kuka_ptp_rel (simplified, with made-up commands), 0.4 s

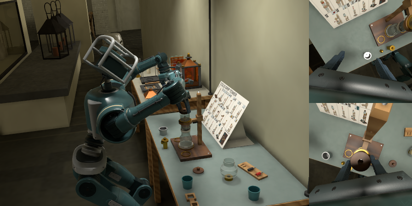R joints 122 19 -99 104 105 -76 53, 420 8 245, 26 12 -96, 51 -86 3, 57. L joints 106 69 -76 116 105 -99 13, 400 277 269, 20 -15 -97, -61 -79 0, 92. Torso joints 251. Base. Camera 49 -1575 897, 12 93 -35, 99 -16 -7

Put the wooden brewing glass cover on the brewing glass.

R: PTP_REL {A1 -0.96, A2 -0.07, A3 -0.69, A4 0.69, A5 -1.28, A6 0.94, A7 0.71}
R: GRIP(46.7)
